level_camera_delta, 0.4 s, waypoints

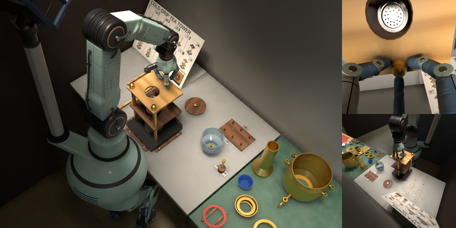R -13 1224 1005, 0 100 0, -3 0 100, 34, tips 0 -25 146, 22 12 147, -21 12 146. Base. Camera 2256, 0 83 56, 100 -1 0

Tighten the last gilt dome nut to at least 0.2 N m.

R500500500500392499501t500500500i499499499m500500500
